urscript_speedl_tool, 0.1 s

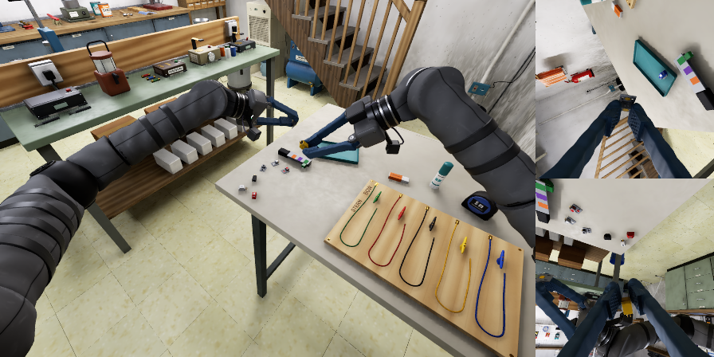R 102 340 459, -73 65 21, -9 22 -97, 10. L 69 354 623, 82 42 39, -54 80 27, 10. Camera 551, 0 69 72, 100 0 0

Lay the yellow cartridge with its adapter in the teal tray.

speedl(in_tool([-0.040, -0.014, -0.056, 0.02, -0.42, 1.53]), a=5) # right
rq_move(254) # right
speedl(in_tool([0.018, -0.090, 0.025, 0.25, -0.08, -0.61]), a=5) # left
rq_move(254) # left
